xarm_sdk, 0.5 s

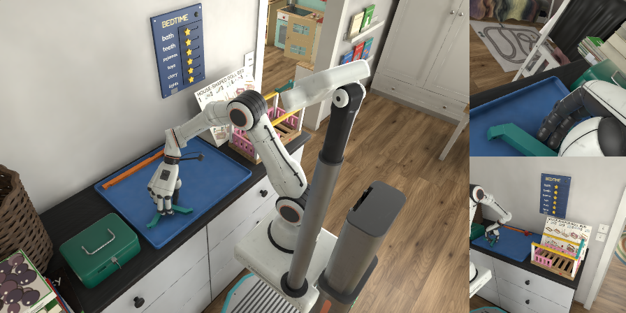R 522 188 26, 0 1 -100, -39 92 0, 29, tips 22 41 177, 33 92 178, 9 92 178, -14 57 93, -30 55 85. Base. Camera -237 675 1086, 49 -57 -67, -75 -66 2
arm.set_servo_cartesian([522.3, 188.1, 26.4, 179.7, 0.3, -157.3])
arm.set_gripper_position(182)
arm.move_thumb(21.6, 41.5, 176.6)
arm.move_index(33.2, 91.8, 178.1)
arm.move_middle(8.9, 92.2, 177.8)
arm.move_ring(-14.0, 56.7, 93.4)
arm.move_little(-30.0, 55.2, 84.7)
base.move(0.0, 0.0, 0.0)

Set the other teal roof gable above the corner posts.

arm.set_servo_cartesian([522.3, 188.0, 26.0, 179.8, 0.5, -157.3])
arm.set_gripper_position(112)
arm.move_thumb(21.5, 46.7, 176.6)
arm.move_index(33.2, 85.6, 178.2)
arm.move_middle(8.9, 86.0, 177.9)
arm.move_ring(-14.1, 56.6, 93.3)
arm.move_little(-30.4, 55.4, 84.3)
